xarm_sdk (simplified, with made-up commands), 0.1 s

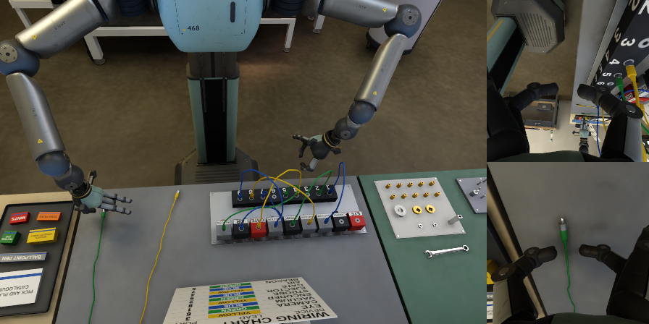R 481 -426 47, 0 5 -100, -3 100 5, 28, tips 0 -24 129, 23 100 131, 0 22 131, -23 102 129. L 351 318 110, -7 -48 -88, 100 -8 -3, 24, tips 0 22 129, 23 -103 129, 0 -20 130, -23 -102 129. Base. Camera 975 -12 1049, -56 10 -83, 9 99 5
right.set_servo_cartesian([480.7, -426.3, 46.7, 177.0, 0.3, -178.6])
right.set_gripper_position(190)
right.move_thumb(0.0, -23.6, 128.9)
right.move_index(23.0, 100.4, 131.2)
right.move_middle(0.0, 22.3, 130.9)
right.move_ring(-23.0, 102.2, 129.1)
left.set_servo_cartesian([351.2, 318.3, 109.9, -177.8, 28.6, 86.7])
left.set_gripper_position(161)
left.move_thumb(0.0, 21.8, 128.8)
left.move_index(23.0, -102.7, 129.1)
left.move_middle(0.0, -19.9, 130.3)
left.move_ring(-23.0, -102.3, 129.1)
base.move(0.0, 0.0, 0.0)

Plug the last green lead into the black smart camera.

right.set_servo_cartesian([474.0, -427.1, 36.0, 177.0, 0.3, -178.6])
right.move_thumb(0.0, -23.6, 128.8)
right.move_index(23.0, 103.5, 128.1)
right.move_middle(0.0, 22.4, 130.9)
left.set_servo_cartesian([351.3, 318.5, 109.8, -177.8, 28.6, 86.7])
left.set_gripper_position(163)
left.move_thumb(0.0, 22.0, 128.7)
left.move_index(23.0, -102.0, 129.8)
left.move_middle(0.0, -20.5, 130.5)
left.move_ring(-23.0, -102.4, 129.0)
base.move(0.0, 0.1, 0.0)
